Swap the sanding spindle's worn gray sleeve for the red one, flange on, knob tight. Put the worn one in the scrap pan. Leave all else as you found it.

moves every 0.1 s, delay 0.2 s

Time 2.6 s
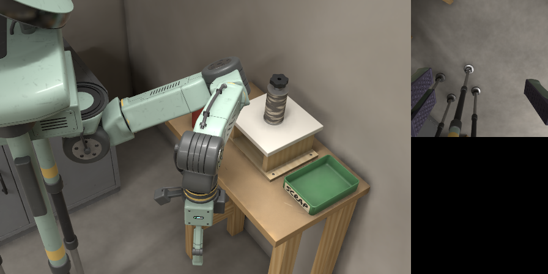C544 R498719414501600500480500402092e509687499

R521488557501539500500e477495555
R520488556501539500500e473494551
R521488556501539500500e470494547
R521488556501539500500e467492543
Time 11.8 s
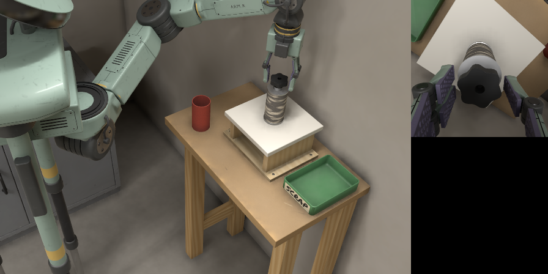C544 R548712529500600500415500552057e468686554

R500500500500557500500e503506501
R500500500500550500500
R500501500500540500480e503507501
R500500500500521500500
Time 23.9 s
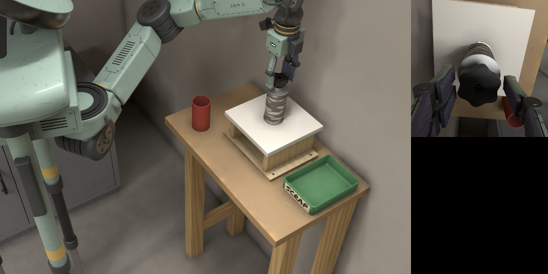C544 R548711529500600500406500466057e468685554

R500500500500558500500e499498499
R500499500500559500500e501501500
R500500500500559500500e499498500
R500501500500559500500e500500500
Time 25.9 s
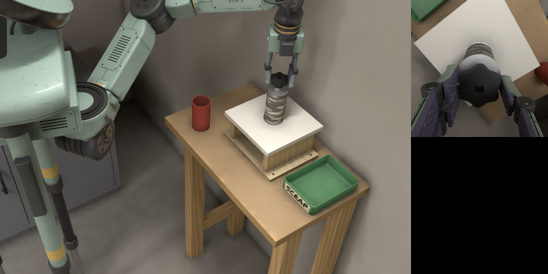C544 R548711529500600500405500470045e464676551

R500500500500441500500
R500500500500441500500e501501500
R500500500500442501500
R500500500500441501500e502502500
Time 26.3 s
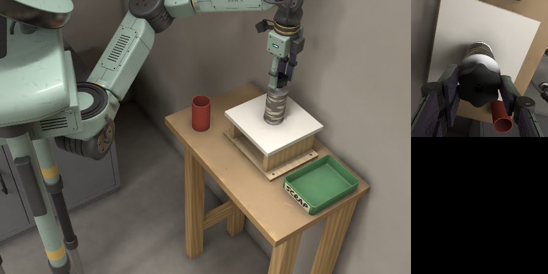C544 R548711529501600500453500412045e464676551

R500500500500440500500
R500500500500441500500e501502501
R500500500500440501500
R500500500500441501500e501502500
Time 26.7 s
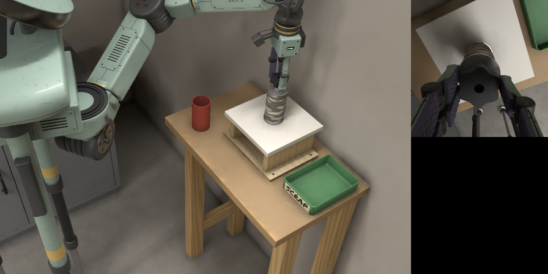C544 R548711529500600500538500408045e464676551

R500500500500441500500
R500500500500442500500e501501500
R499500500500441501500
R499500500500441501500e501502501
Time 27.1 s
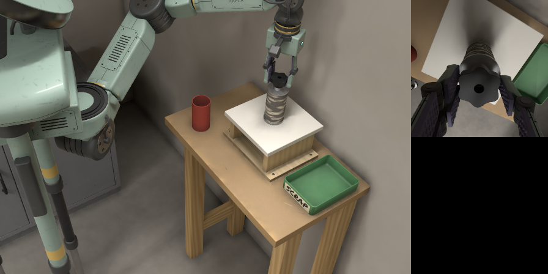C544 R548711529500600500596500473045e464676551

R499500500500443501500
R499500500500449501500
R499500500500460501500
R499500500500477501500
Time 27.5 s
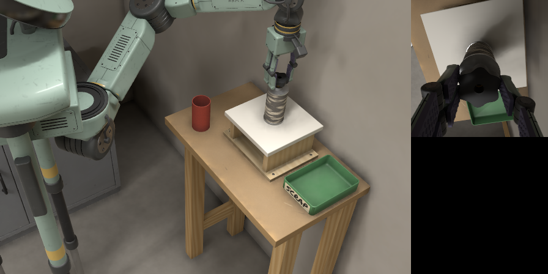C544 R548711529501600500583500556045e463675551

R499500500500492501500
hold
hold
R499500500500506501511
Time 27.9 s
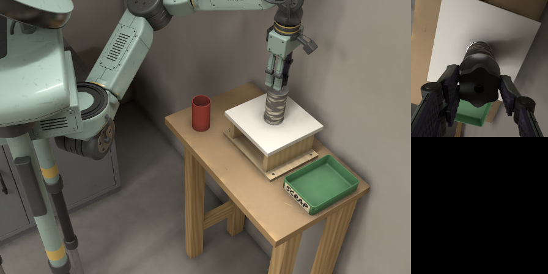C544 R548711529501600500563500578045e463673550

R499500500500514501500
R500500500500528500500e503506502
R501500500500541500500
R500500499500550500500e506512504
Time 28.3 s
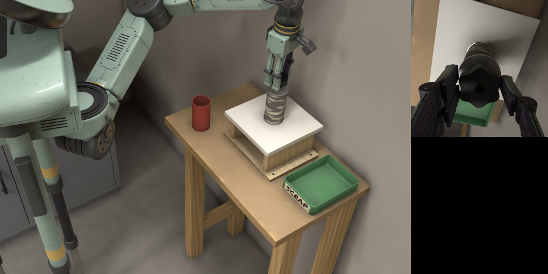C544 R547711529500600500574500567055e463675551

R500500499500554500500
R500500500500554500500e507513504
R500501500500554501500
R500501500500554501500e506511502
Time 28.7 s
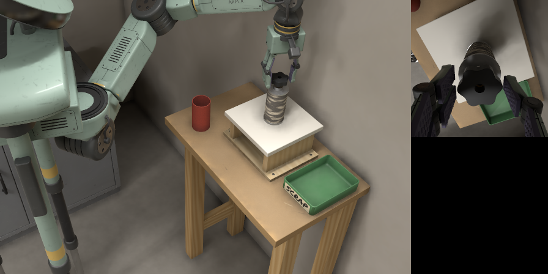C544 R548711529501600500600499497057e466681553

R500500500500554500500
R500499500500553500500e504507501
R500500500500555500500e499498500
R500500500500555500500e499499500
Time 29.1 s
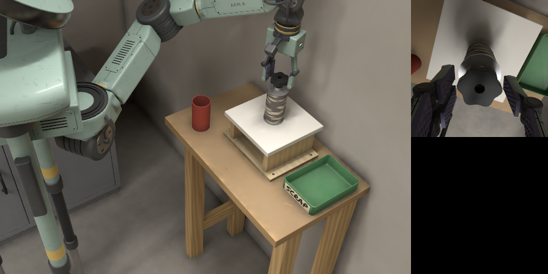C544 R548711529500600500566500425057e468685554

R500500500500555500500e500504501
R500501500500555500500e499499500
R500500500500553500500e500500500
R500499500500548500500e503503500
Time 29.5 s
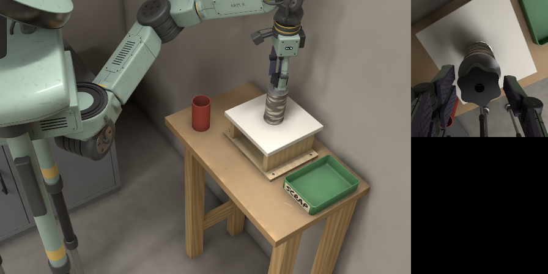C544 R548711529500600500478500402057e468685554

R500500500500539500481e498496499
R500500500500521500500
R500500500500500500500e497494499
R500500500500478500500e496493499
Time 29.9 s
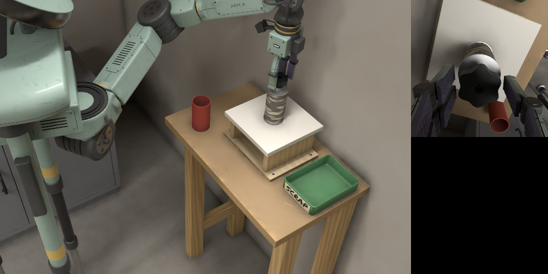C544 R548711529500600500431500428055e468684553

R500500500500461500500
R500500500500451500500e495488497
R500499500500446500500
R500499500500444500500e494485495
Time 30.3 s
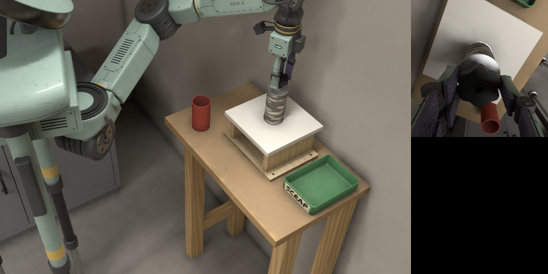C544 R548711529500600500464500407046e466680553

R500499500500443500500
R500499500500443500500e497495498
R500498500500444501500
R500498500500444501500e501501500
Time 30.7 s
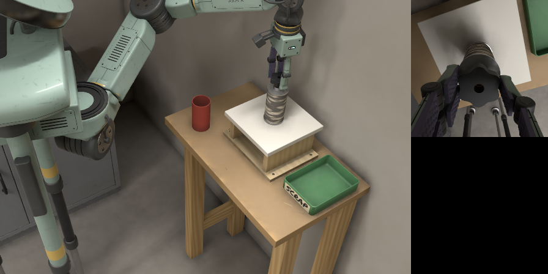C544 R548711529500600500547500412045e464676551

R499498500501443500490
R499498500501443500500e501500499
R499498500500444501500
R499497500500444501500e502500499
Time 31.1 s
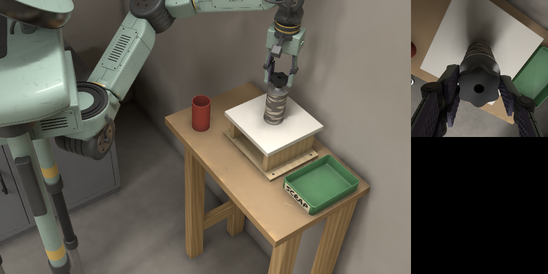C544 R548711529500600500597500477045e464676551

R499497500500446501500
R499497500500452501500
R499497500500460501500
R500498500500476501500
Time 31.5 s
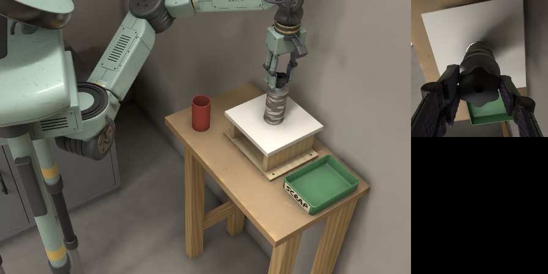C544 R548711529500600500578500563045e463674550

hold
R500500500500499500500
hold
R500499500
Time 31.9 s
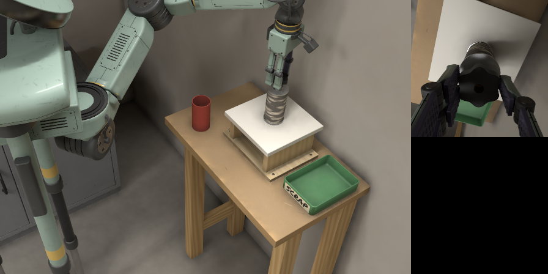C544 R548710529500600500563500578045e463673549

R500496500
R499491500
R495485501500504500500
R489483502500508500500
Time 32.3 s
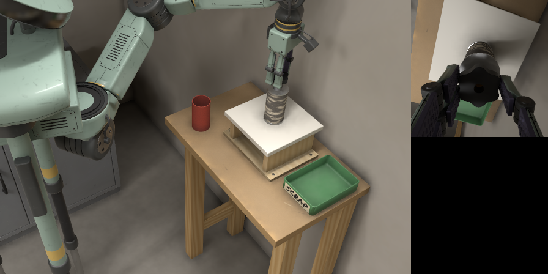C544 R547707529500600500563500577045e463672549

R478489505500516500500
R468496507500525500500
R462501509500531500500e468509519
R461506509500534501500e467513520
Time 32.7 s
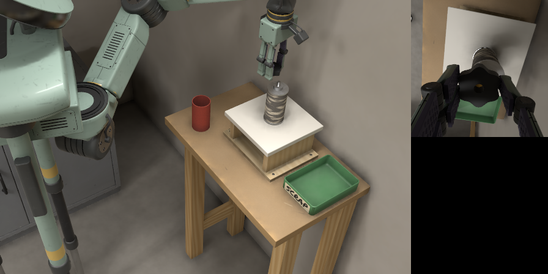C544 R536703531501600500583499556045e456672553

R470517506499533501500e476520519
R482530504499532501500e487527518
R492543502500533501500e495533517
R497552500500532501500e499536515
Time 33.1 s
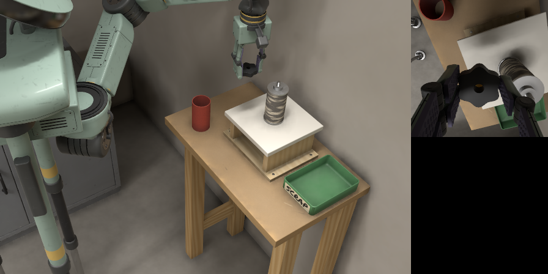C544 R526711533501600500599499515045e445681561

R500552500500521500500e495524510
R500549500500511500500e491512506
R500537500500504500500e494508504
R500527500e497510504
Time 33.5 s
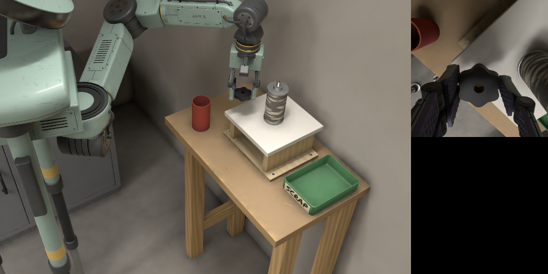C544 R525733534500600500598500481045e443691566

R500517500e498508503
R499510500
R500505500
hold
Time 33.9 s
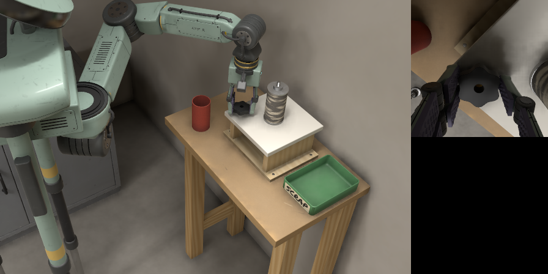C544 R525742534500600500598500480045e442695567

hold
hold
R500500500500500500510
R500500500500500500509
hold
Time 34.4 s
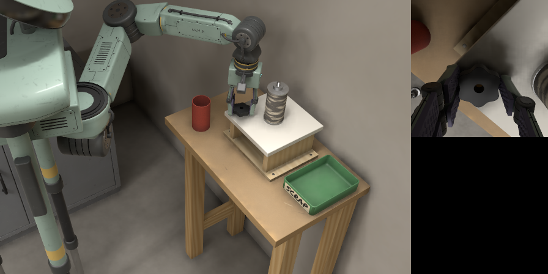C544 R525742534500600500598500480045e442695567

hold
R500492500500501500486
R500479500500502500500
R500466500500511500500
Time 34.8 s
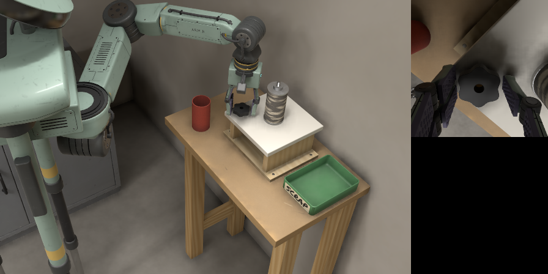C544 R525742534500600500598500480054e442695567

R500455500500526500500e505486494
R500448500500537500500e508485493
R501444500500543500493e509479490
R507453498500544500504e512476487
